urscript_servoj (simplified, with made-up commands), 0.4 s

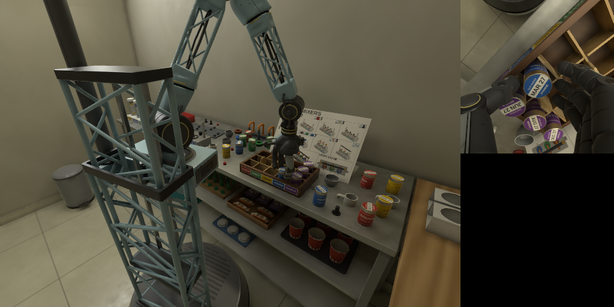R joints 30 24 -26 136 36 26 -118, 348 -342 883, 8 4 -100, 85 51 9, 56, tips 0 -40 176, 30 38 178, 0 39 178, -30 38 178. Torso joints 478. Base. Camera -435 -510 1367, 78 43 -46, 47 -88 -3
servoj([0.5174, 0.4113, -0.4570, 2.3693, 0.6299, 0.4587, -2.0576])
rq_move(161)
set_thumb([0.000, -0.040, 0.176])
set_index([0.030, 0.038, 0.178])
set_middle([0.000, 0.039, 0.178])
set_ring([-0.030, 0.038, 0.178])
set_torso([0.478])
set_base([0.000, 0.000, 0.0000])

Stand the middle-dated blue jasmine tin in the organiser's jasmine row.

servoj([0.3921, 0.3274, -0.5380, 2.3689, 0.5051, 0.5322, -1.8893])
set_thumb([0.000, -0.041, 0.176])
set_ring([-0.030, 0.038, 0.177])
set_base([0.000, 0.000, 0.0003])
